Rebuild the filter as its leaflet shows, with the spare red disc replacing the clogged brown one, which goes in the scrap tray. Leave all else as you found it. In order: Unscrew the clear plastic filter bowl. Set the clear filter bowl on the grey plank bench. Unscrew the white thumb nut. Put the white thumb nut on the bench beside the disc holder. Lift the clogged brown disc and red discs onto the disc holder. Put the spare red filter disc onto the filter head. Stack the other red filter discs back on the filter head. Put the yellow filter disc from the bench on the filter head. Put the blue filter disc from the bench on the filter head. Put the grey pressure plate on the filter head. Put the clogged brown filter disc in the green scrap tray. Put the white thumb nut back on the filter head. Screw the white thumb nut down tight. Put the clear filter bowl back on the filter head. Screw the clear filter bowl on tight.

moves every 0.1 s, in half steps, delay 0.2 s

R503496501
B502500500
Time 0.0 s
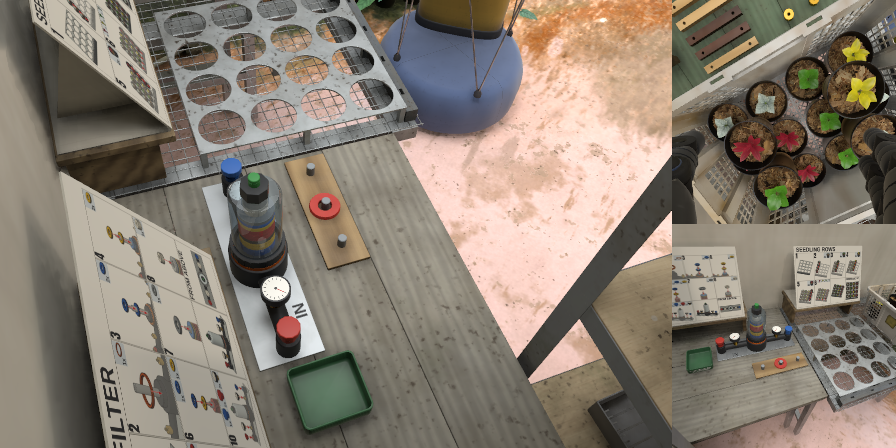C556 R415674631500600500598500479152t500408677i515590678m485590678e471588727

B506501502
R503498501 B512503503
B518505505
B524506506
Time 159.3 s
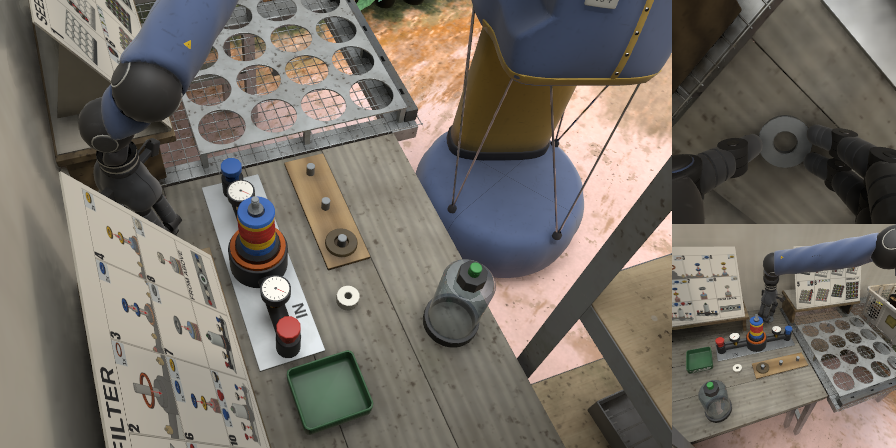C556 R428740407500600500588500452042t500468676i515532678m485531678e492616497

hold
R502496504t500504499
R502496504i500497499m500497499
R501494502t500503499i500497499m500496499
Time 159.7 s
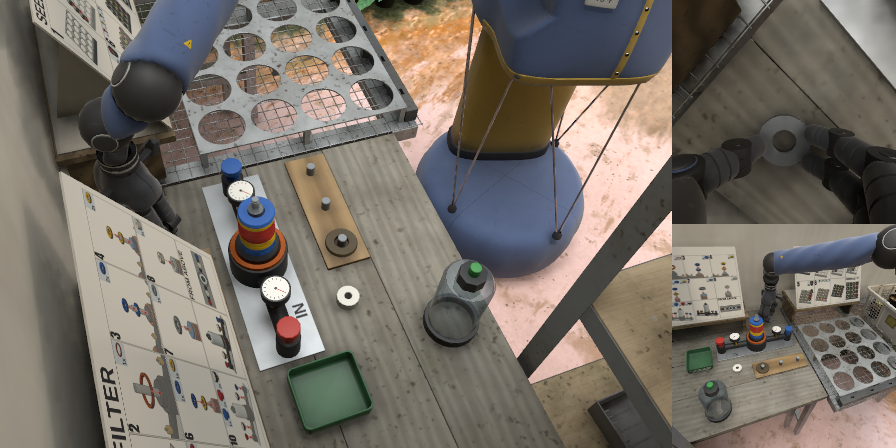C556 R429740407500600500588500452034t500472675i515529678m485529677e492616497

Rt500505499i500495499m500495499
R503492501t500506499m500494499
R504492503t500507499i500494499
R502492504m500494499
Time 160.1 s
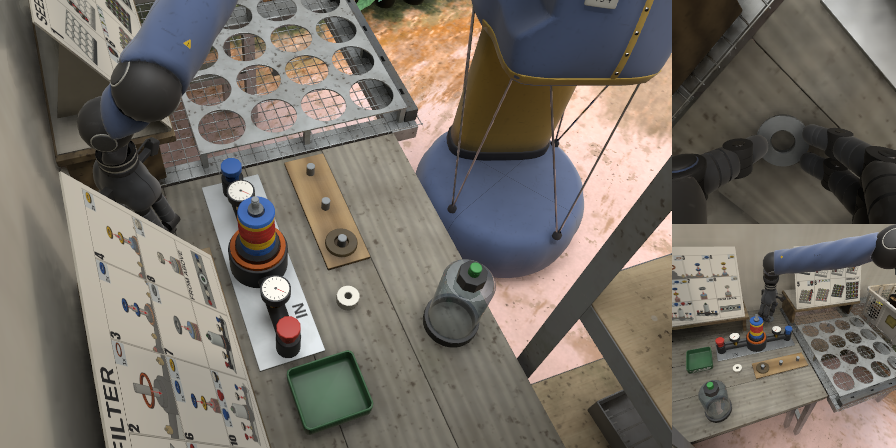C556 R428740406500600500588500452032t500473675i515527677m485527677e492616497

R502490504t500508497i500494498m500493498
R501486502t500509497i500493498
R503480501
R503476501
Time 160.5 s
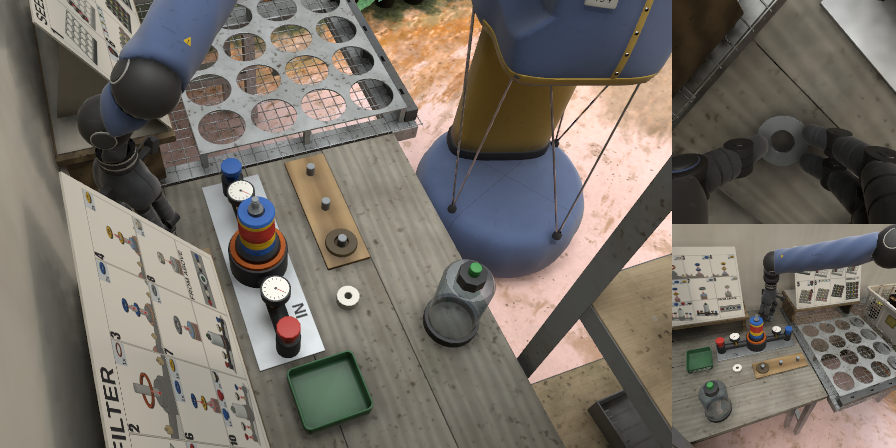C556 R428738407500600500588500452032t500473676i515527678m485527678e492615497

R503472501
R502474504
R502482504
hold
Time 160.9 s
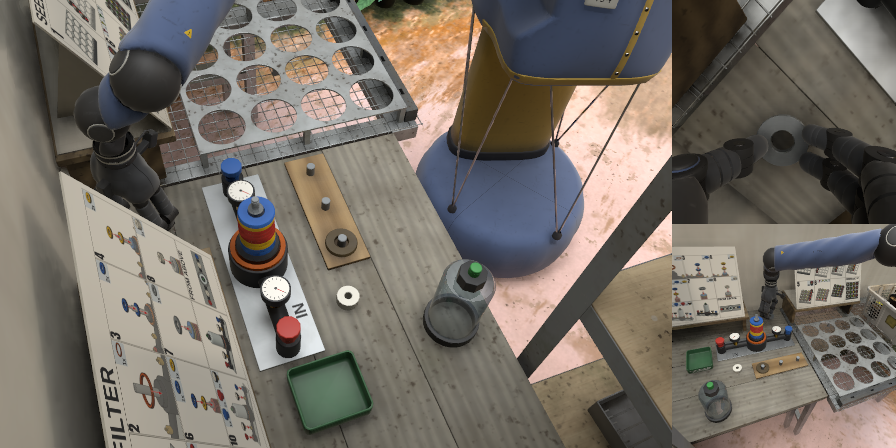C556 R428734407500600500588500452032t500473676i515527678m485527678e494613497

hold
R503496501
R503494501
R503486501
R502478504
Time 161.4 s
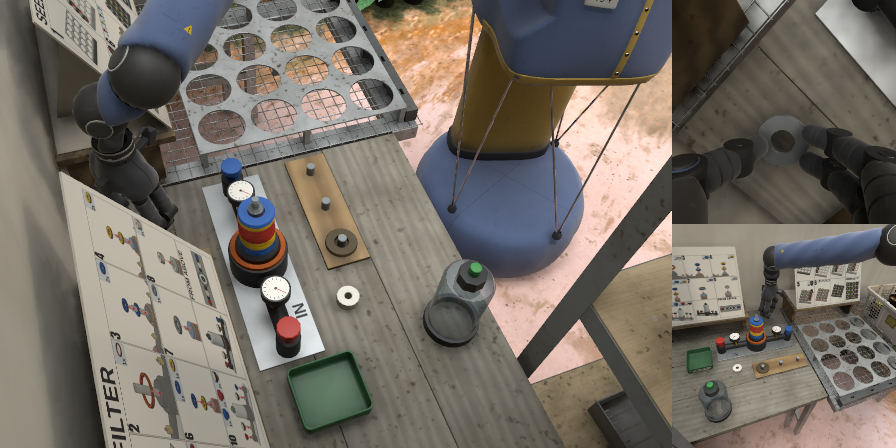C556 R428733407500600500588500452032t500473676i515527678m485527678e494613497

R502460504
R501442502
R503422501
R505414502
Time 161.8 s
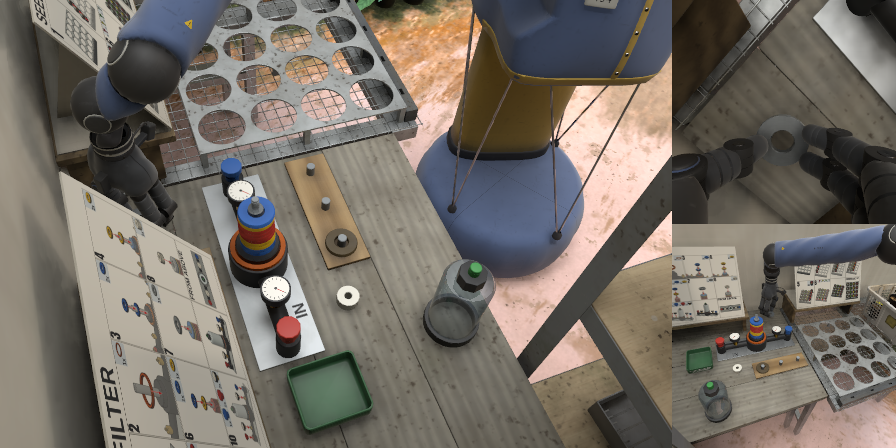C556 R428728407500600500588500452032t500473676i515527678m485527678e496609498

R513410498
R521408496
R535414493
R549422491
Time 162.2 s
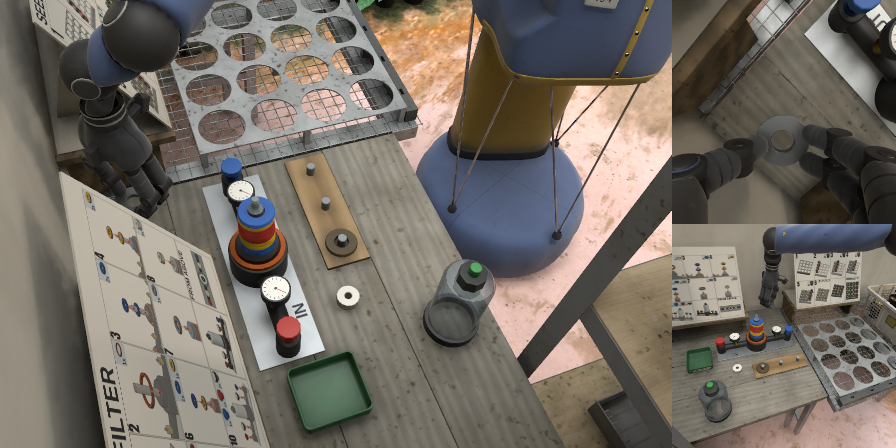C556 R430710406500600500588500452032t500473676i515527678m485527678e502601498

R563434488e537464490
R575446484
R583458482
R585468481
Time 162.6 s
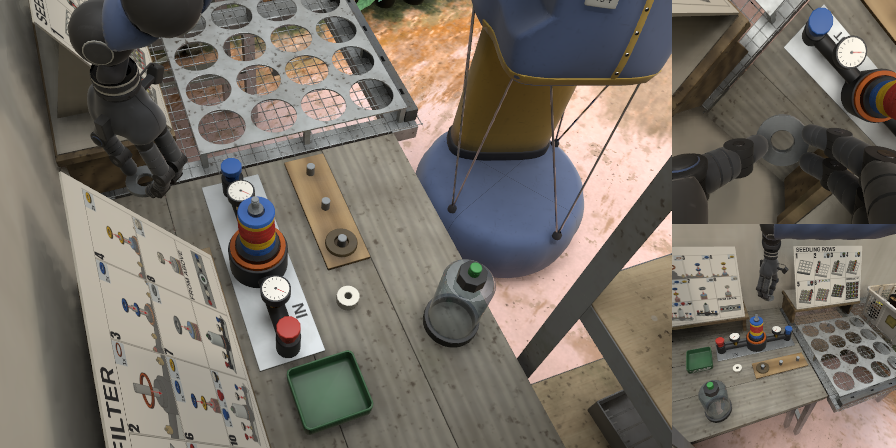C556 R441695404500600500588500452032t500473676i515527678m485527678e510591499

R587478480
R587484480e498502501
R588486479e494508501
R587492482e487512497
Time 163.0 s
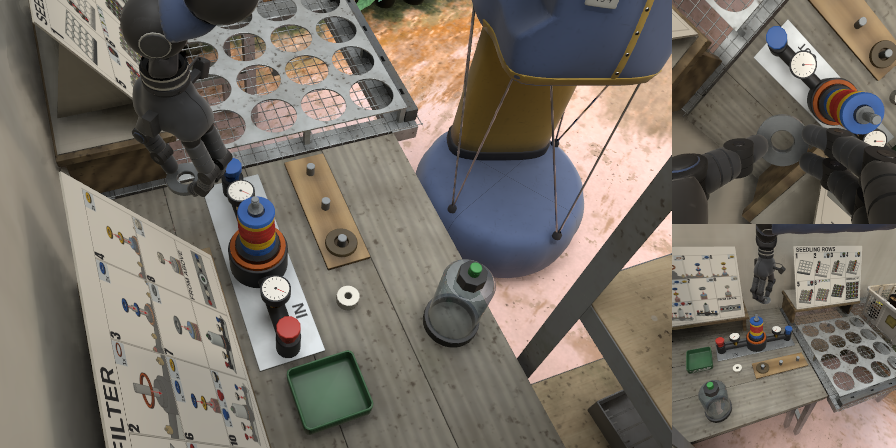C556 R458690399499600500588500452032t500473676i515527678m485527678e514586502

R579494484e486516494
R563496488e489514492
R543498491e496510488
R527496495
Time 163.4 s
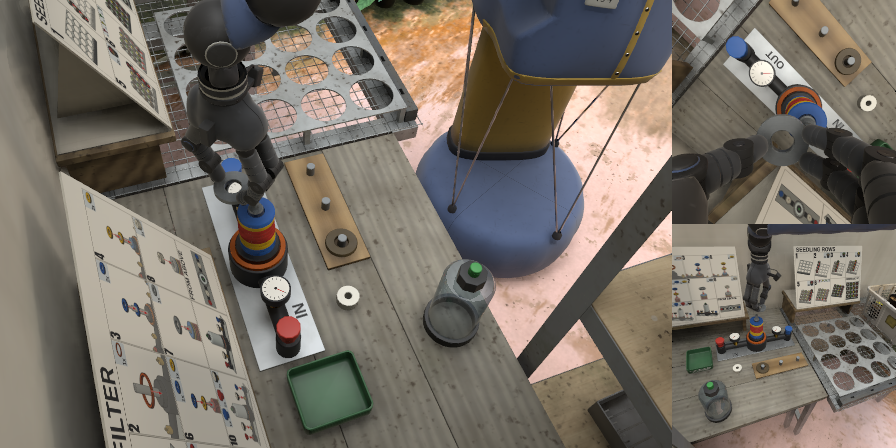C556 R475689395499600500588500452032t500473676i515527678m485527678e512587503

R513496500
hold
hold
hold
